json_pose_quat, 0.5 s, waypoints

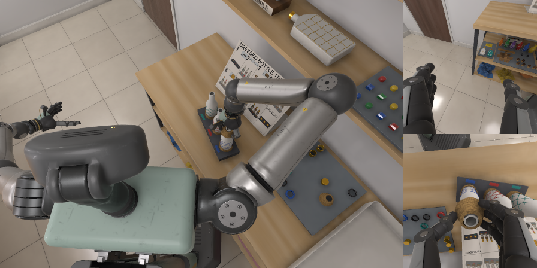R 445 -254 219, 3 1 -100, 81 59 3, 47, tips 0 -32 145, 23 25 146, 0 33 147, -23 25 146. L 565 576 92, 69 -46 -56, -58 -81 -6, 126, tips 0 76 145, 23 -74 146, 0 -73 147, -23 -74 147. Base. Camera -25 -183 1155, 43 5 -90, 5 -100 -3
{"right": {"position": [0.445, -0.254, 0.219], "rotation": [0.010, 0.454, 0.891, 0.012], "gripper": 0.047, "thumb": [0.000, -0.032, 0.145], "index": [0.023, 0.025, 0.146], "middle": [0.000, 0.033, 0.147], "ring": [-0.023, 0.025, 0.146]}, "left": {"position": [0.565, 0.576, 0.092], "rotation": [0.119, 0.837, -0.284, 0.452], "gripper": 0.126, "thumb": [0.000, 0.076, 0.145], "index": [0.023, -0.074, 0.146], "middle": [0.000, -0.073, 0.147], "ring": [-0.023, -0.074, 0.147]}, "base": [0.000, 0.000, 0.000]}

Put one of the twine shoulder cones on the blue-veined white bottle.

{"right": {"position": [0.445, -0.255, 0.168], "rotation": [0.010, 0.454, 0.891, 0.013], "gripper": 0.033, "thumb": [0.000, -0.026, 0.144], "index": [0.023, 0.025, 0.145], "middle": [0.000, 0.024, 0.145], "ring": [-0.023, 0.024, 0.146]}, "left": {"position": [0.565, 0.577, 0.092], "rotation": [0.116, 0.839, -0.285, 0.449], "thumb": [0.000, 0.075, 0.145], "index": [0.023, -0.074, 0.147]}}
